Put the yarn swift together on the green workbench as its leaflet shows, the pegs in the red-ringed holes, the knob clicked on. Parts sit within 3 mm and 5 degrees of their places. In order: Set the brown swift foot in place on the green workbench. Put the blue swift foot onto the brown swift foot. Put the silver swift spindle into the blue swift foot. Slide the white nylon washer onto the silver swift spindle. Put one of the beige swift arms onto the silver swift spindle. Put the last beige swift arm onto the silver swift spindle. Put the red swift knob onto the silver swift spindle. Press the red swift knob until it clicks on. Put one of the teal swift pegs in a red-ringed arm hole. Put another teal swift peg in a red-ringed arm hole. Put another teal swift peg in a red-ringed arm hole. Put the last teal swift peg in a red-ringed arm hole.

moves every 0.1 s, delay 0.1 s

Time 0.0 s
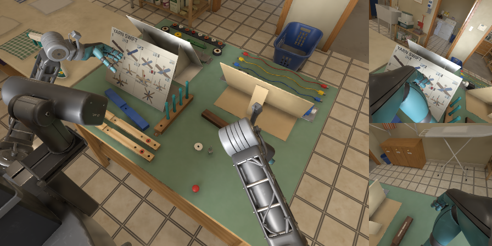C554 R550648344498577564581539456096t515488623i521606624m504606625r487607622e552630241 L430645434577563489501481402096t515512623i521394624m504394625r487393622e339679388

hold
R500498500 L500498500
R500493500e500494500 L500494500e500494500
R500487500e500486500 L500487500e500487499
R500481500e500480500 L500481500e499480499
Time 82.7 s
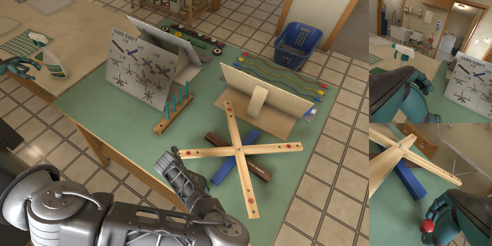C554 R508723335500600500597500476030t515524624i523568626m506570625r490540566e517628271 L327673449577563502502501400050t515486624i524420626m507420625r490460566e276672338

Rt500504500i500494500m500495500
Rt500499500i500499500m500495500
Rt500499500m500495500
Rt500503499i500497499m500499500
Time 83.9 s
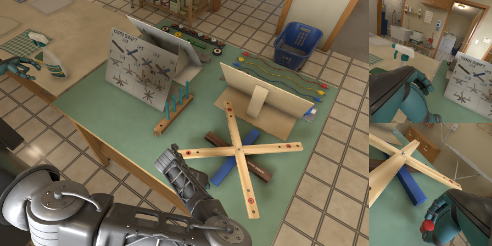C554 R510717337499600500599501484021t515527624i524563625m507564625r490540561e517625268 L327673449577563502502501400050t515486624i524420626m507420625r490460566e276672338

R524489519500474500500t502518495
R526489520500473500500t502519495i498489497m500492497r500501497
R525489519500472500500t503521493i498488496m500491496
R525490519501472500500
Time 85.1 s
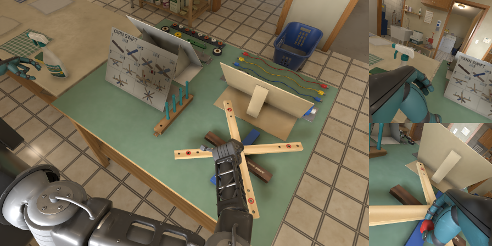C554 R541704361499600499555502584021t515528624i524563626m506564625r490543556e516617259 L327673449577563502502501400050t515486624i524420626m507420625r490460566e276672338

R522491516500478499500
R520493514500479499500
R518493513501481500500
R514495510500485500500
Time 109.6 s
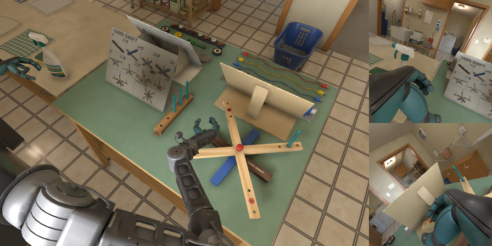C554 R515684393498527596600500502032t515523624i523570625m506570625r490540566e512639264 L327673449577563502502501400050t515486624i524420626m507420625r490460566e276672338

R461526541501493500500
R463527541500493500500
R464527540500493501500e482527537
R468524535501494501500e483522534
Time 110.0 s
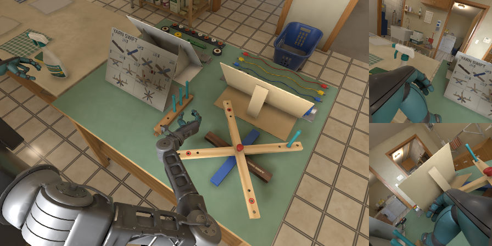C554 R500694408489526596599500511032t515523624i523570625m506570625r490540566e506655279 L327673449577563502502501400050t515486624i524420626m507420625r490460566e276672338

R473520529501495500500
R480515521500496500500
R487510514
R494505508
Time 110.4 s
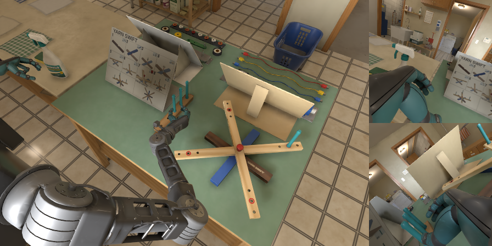C554 R487704422481524595598501519032t515523624i523570625m506570625r490540566e499663291 L327673449577563502502501400050t515486624i524420626m507420625r490460566e276672338

R498502503
hold
hold
R498501506
R496502513
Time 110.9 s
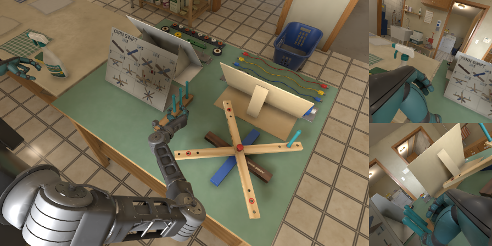C554 R486705423481525595598501519032t515523624i523570625m506570625r490540566e497664293 L327673449577563502502501400050t515486624i524420626m507420625r490460566e276672338

R495503519
R496504521t500506500i500495500m500494500
R497504517t500512500i500489500m500488500
R498503511i500489500
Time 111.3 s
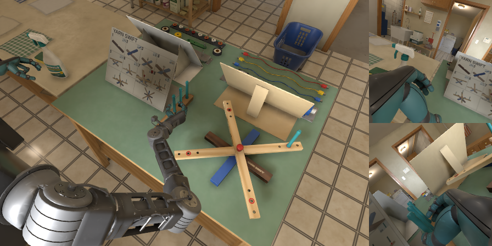C554 R484706430481524595598501520030t515524624i523570625m506569625r490540566e493666299 L327673449577563502502501400050t515486624i524420626m507420625r490460566e276672338

R499502505t500504499i500498499m500498499r500500499
Rt500502500i500497500m500498500r500500499
Rt500503499i500498500m500497499
R500500500t501508498i499494499m500494498r500500498
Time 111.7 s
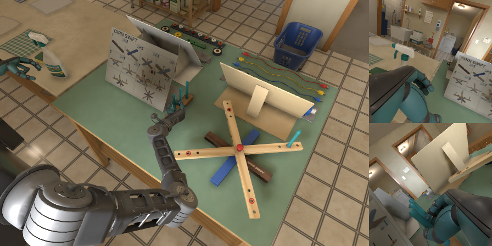C554 R484707433481525595598501519013t515533624i524562625m506561625r490540566e492667302 L327673449577563502502501400050t515486624i524420626m507420625r490460566e276672338

Rt501513496i499493498m500492497r500500497
hold
Rt501513496r500500497
Ri499494498r500500497
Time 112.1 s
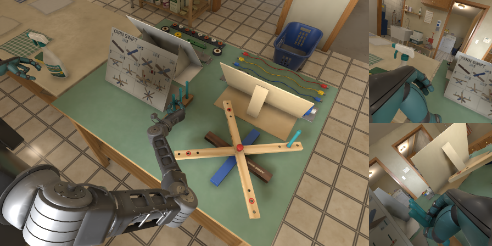C554 R484707433481525595598501519009t515535624i523559625m507558625r490540563e492667302 L327673449577563502502501400050t515486624i524420626m507420625r490460566e276672338

R500499500
R500494500t501512496r500501497
R500488500i499495498
R500482500t501511497r500501497e509491499
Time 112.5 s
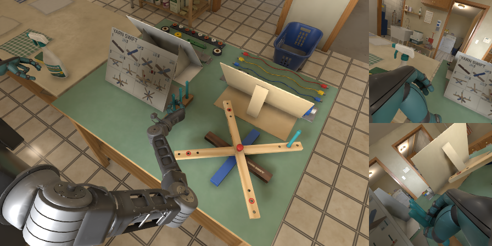C554 R484706433481525595598501519008t515535624i524559625m507558625r490540560e492667302 L327673449577563502502501400050t515486624i524420626m507420625r490460566e276672338

R501477500r500501498
R501473501
R502471500
R514472499500501500500t501510497m499495498r500501499
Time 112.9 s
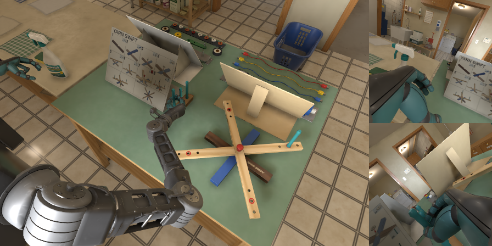C554 R484696434481525595598501519009t515535624i523559625m507558625r490542557e496663301 L327673449577563502502501400050t515486624i524420626m507420625r490460566e276672338

R528475497500503500500i500496499
R543485496500505500500t501509497m499496498
R553496495500506500500
R558502494500506500500t501508497i499496499e510489493
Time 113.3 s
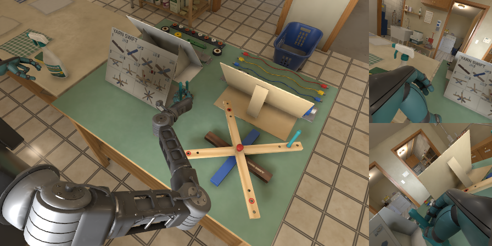C554 R495686432485525596599501515009t515535624i524559625m506558625r490543556e501658298 L327673449577563502502501400050t515486624i524420626m507420625r490460566e276672338

R559502493500507499500e509489495
R559501494500507499500t501509497
R557502494500507500500t501511496i499495498m500495498
R556502494500507500500t501513496i499494498m500494498
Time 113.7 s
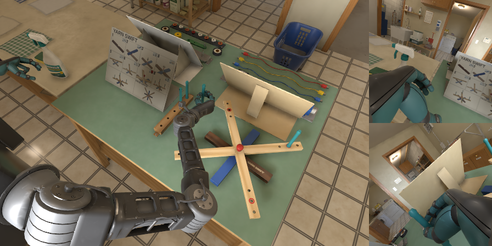C554 R521687430494525597600500506009t515535624i524559625m506558625r490543556e504654296 L327673449577563502502501400050t515486624i524420626m507420625r490460566e276672338

R553502494500506500500
R544501495500505500500
R534501496500504500500
R523501498500503500500t501512496
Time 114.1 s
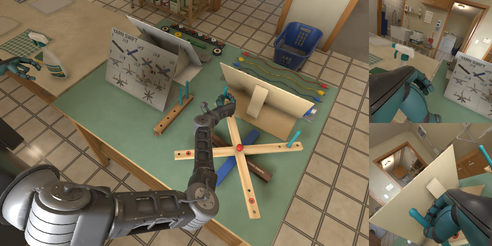C554 R543688428503525597600501497008t515535624i524559625m506558625r490543556e505653297 L327673449577563502502501400050t515486624i524420626m507420625r490460566e276672338

R514500499500502500500t501511496
R506500500t501511497
Rt501510497i499495498m500495498
hold
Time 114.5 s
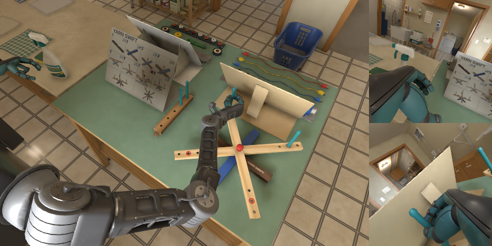C554 R551688427505525597600501494008t515535624i524559625m506558625r490543556e505652298 L327673449577563502502501400050t515486624i524420626m507420625r490460566e276672338

hold
R499502499i499496499
R499504499
R499507499i499495499m499495498
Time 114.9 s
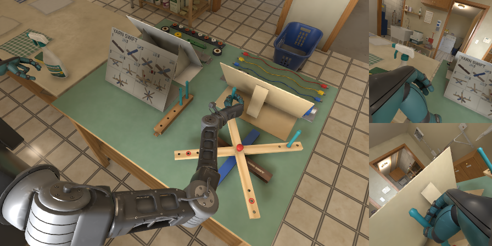C554 R551689427505525597600501494009t515535624i524559625m507558625r490543556e505652298 L327673449577563502502501400050t515486624i524420626m507420625r490460566e276672338

R500510499500500499500e498501502
R500513498
R500513499t500509497m500496498
R500512500i500496498
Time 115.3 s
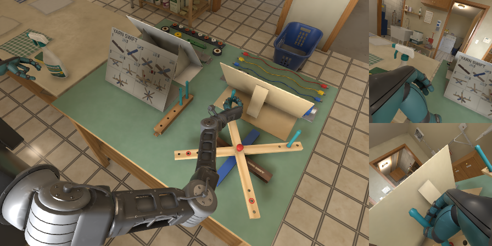C554 R550693427506525597600500494009t515535624i523559626m506558625r490543556e504653299 L327673449577563502502501400050t515486624i524420626m507420625r490460566e276671338

R500508500t500508498
R500504500
Rt500510497
Rt500512496i499495499m499495498
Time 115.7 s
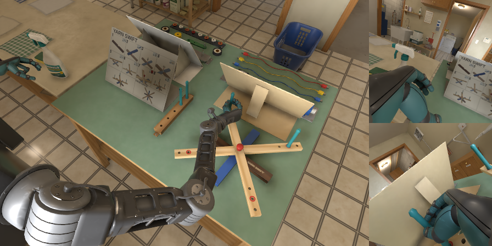C554 R550696427506525597600500494009t515534624i524559625m507558625r490543556e503655300 L327673449577563502502501400050t515486624i524420626m507420625r490460566e276671338

hold
hold
R500498500t501511497
R500494500t501510497m500495498
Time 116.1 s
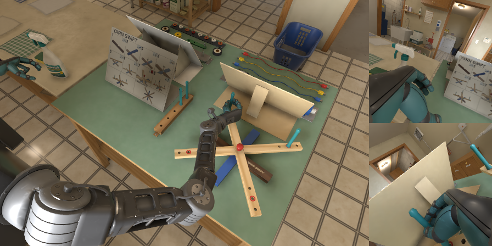C554 R550696427506525597600500494008t515535624i524559625m506558625r490543556e502655300 L327673449577563502502501400050t515486624i524420626m507420625r490460566e276671338

R500490500t501509497
R501488500t500508497i499496498m500496498
R500489500t500508498i499496499
R500492500t500508498m500496499
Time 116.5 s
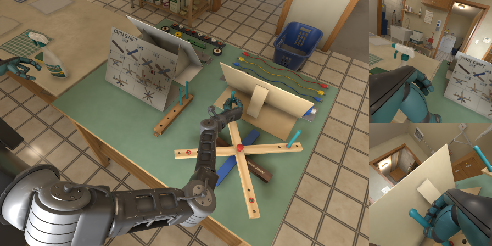C554 R550693427506525597600500494009t515535624i524559625m506558625r490543556e504654299 L327673449577563502502501400050t515486624i524420626m507420625r490460566e276671338

Rt501511497i499495499
Ri499495498m500495498
Rt501509497i499496498m500495498
Rt500506498i500497499m500496498
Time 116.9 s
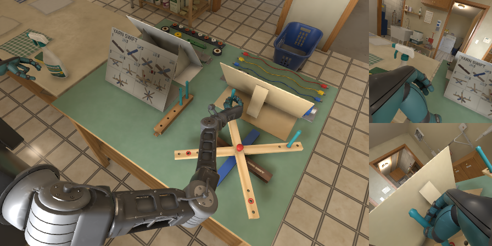C554 R550691427506525597600500494009t515535624i524559626m506558626r490543556e505653299 L327673449577563502502501400050t515486624i524420626m507420625r490460566e276672338

Rt500505498m500497498r500500501
R501500500t500506498
R501500500499500501500t501508498
R502501499t501510498i499496499m499496499
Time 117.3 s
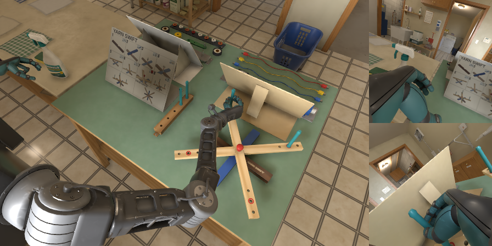C554 R550691427506525597600500494009t515534624i524559625m507558625r490543556e505653299 L327673449577563502502501400050t515486624i524420626m507420625r490460566e276671338

R502504499499500501500t501511497m499495499r500500499
R501510500i499495498
R500512501t501508497i499496498m500495498
R500511500t500505498m500497498
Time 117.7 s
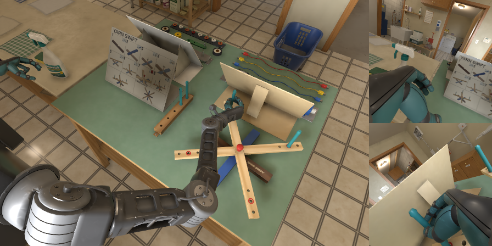C554 R551693426505526596600501494008t515535624i524559626m506558626r490543556e504653299 L327673449577563502502501400050t515486624i524420626m507420625r490460566e276671338

R500508499t500504499i499498500r500500501
Rt500506499i500497500r500499502
Rt501510497i499496499m500496498
Rt501511497i499495498r499500500
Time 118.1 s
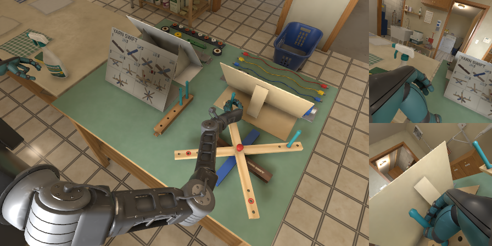C554 R551696426505526596600501494009t515534624i523559625m506558625r490543556e503655300 L327673449577563502502501400050t515486624i524420626m507420625r490460566e276671338

Rt501509497i499495498m500496499r500501499
Rt500507498m500497500
Rt500503499i500498500m500498500
Rt500501500i499500500m500500499r500499501
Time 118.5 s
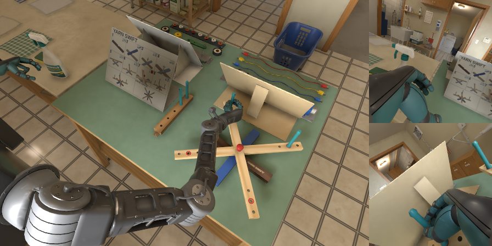C554 R551696426505526596600501494008t515535624i524559625m506558625r490543557e503655300 L327673449577563502502501400050t515486624i524420626m507420625r490460566e276671338

Rt500498500i500503500m500502499
Rt500496500i500505500m500505499
Rt500489500i500511500m500511500r500499502
Rm500511501r500499505
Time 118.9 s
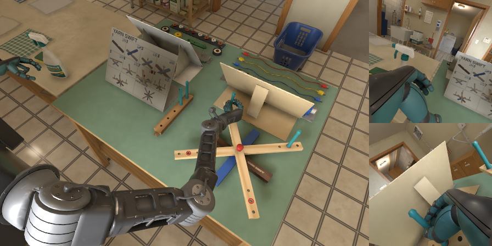C554 R551696426505526596600501494012t514533624i523561626m506560625r490542557e503655300 L327673449577563502502501400050t515486624i524420626m507420625r490460566e276671338

Ri500506500r500499506
Rr500499506
Rm500501500
hold
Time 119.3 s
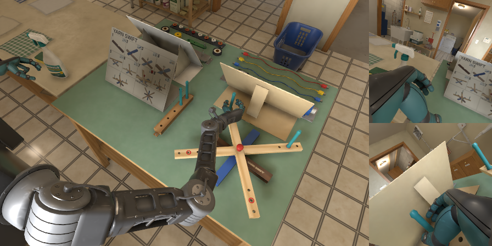C554 R551696426505526596600501494031t514524624i523570626m506570626r490541563e503655300 L327673449577563502502501400050t515486624i524420626m507420625r490460566e276671338

R500499497r500500501
R499498490
R497496482t501500500
R492493476500499500500
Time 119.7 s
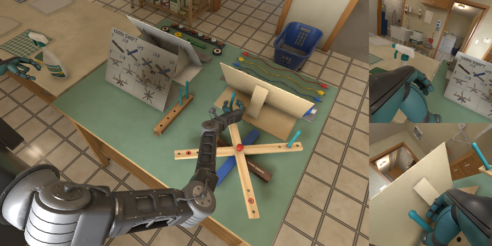C554 R551696425506526596600501494032t514523624i523570626m506570625r490540566e504654298 L327673449577563502502501400050t515486624i524420626m507420625r490460566e276671338

R480493482500497500500
R465495497501495500500e504497488
R452498511501494500500
R447498518501493500500
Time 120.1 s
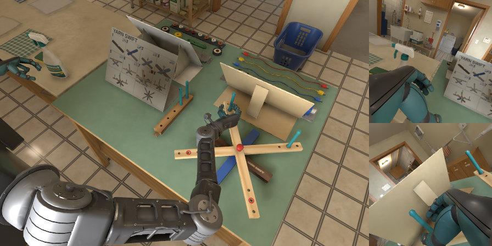C554 R542693418502526597600501498032t515523624i523570626m506570625r490540566e507652289 L327673449577563502502501400050t515486624i524420626m507420625r490460566e276672338

R444499520501492500500
R444499520501492500500
R445499520501492500500e492508514
R445500520501492500500e491507516
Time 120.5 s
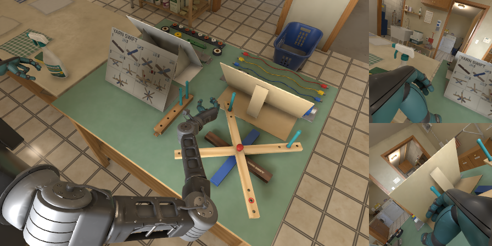C554 R518692426491525597600501509032t515523624i523570626m506570625r490540566e504656292 L327673449577563502502501400050t515486624i524420626m507420625r490460566e276672338

R450505518501493500500
R460516514500495500500
R474525509500497500500
R489529504
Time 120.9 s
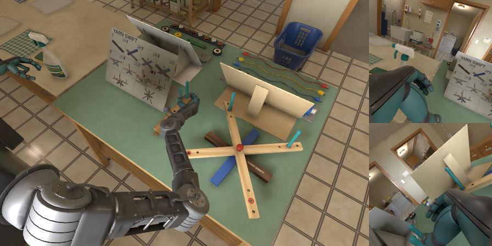C554 R497695433482524595598501518032t515523624i523570626m506570625r490540566e498661299 L327673449577563502502501400050t515486624i524420626m507420625r490460566e276671338

R498524500500499500500
R500511499
hold
hold
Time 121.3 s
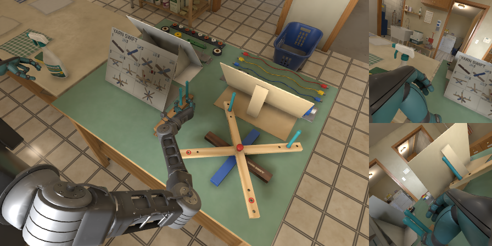C554 R494704434481524595598501520032t515523624i523570626m506570625r490540566e494665301 L327673449577563502502501400050t515486624i524420626m507420625r490460566e276671338

hold
hold
R499501507
R497503514500501499500
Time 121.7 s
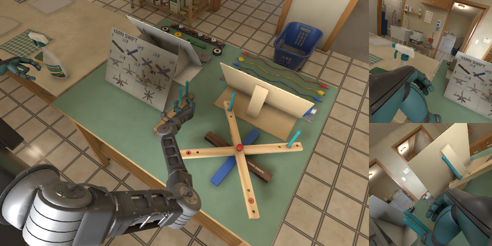C554 R494704434481524595598501520032t515523624i523570626m506570625r490540566e494665301 L327673449577563502502501400050t515486624i524420626m507420625r490460566e276671338

R495504519
R496505521500501500500t500506500i500493500m500494500
R497504518t500512500i500488500m500488500
R497502513i500494500
